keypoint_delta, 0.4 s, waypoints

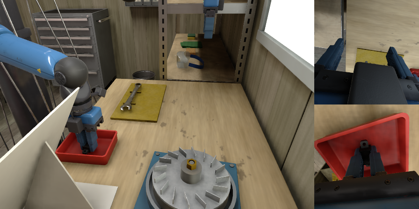R -207 404 465, 0 100 0, 97 0 -23, 18. L 192 170 840, 0 100 0, -16 0 -99, 94. Base. Camera 424, -1 50 86, 100 2 0

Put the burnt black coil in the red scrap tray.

R499502500489500503513500498 L500500500 B500500500
